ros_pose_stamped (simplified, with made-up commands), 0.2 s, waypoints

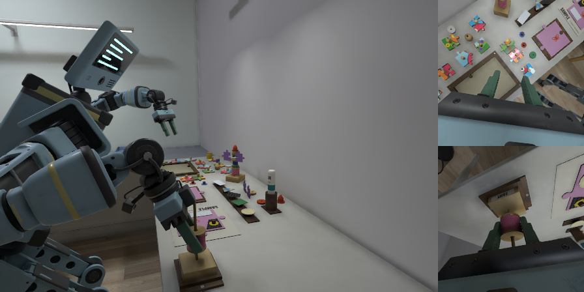R 300 -593 78, 42 -19 -89, 40 92 0, 40. L 526 146 225, 20 -41 -89, -90 -43 -1, 46. Base. Camera 105 -1025 359, 51 85 -17, 85 -52 -2
right_pose: {position: {x: 0.3004, y: -0.5931, z: 0.0783}, orientation: {x: 0.199, y: 0.951, z: -0.051, w: 0.230}}
right_gripper: {position: 0.0397}
left_pose: {position: {x: 0.5262, y: 0.1457, z: 0.2253}, orientation: {x: 0.823, y: -0.518, z: 0.199, w: 0.121}}
left_gripper: {position: 0.0459}
base: {forward: 0.0000, left: 0.0000, turn_left: 0.000}

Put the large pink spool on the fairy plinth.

right_pose: {position: {x: 0.2995, y: -0.5934, z: 0.0573}, orientation: {x: 0.199, y: 0.951, z: -0.051, w: 0.230}}
right_gripper: {position: 0.0359}
